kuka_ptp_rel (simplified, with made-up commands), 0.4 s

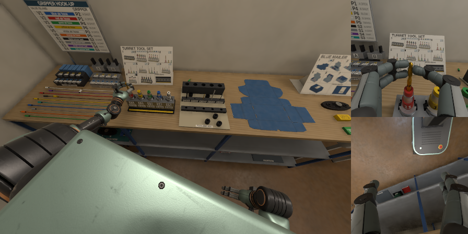R joints -36 10 135 8 -98 -83, 226 -257 47, 1 0 -100, 1 100 0, 126, tips 0 -75 146, 12 74 147, -12 74 147. L joints -22 52 95 -73 -29 -142, 536 575 215, 94 34 -3, 34 -94 0, 6, tips 0 13 129, 12 -9 131, -12 -10 131. Torso joints 869. Base. Head 24 57. Camera 115 30 738, 50 23 -84, 41 -91 0

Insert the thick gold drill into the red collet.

L: PTP_REL {A1 1.32, A2 -2.53, A3 -2.01, A4 -3.97, A5 1.46, A6 1.72}
L: GRIP(0.0)
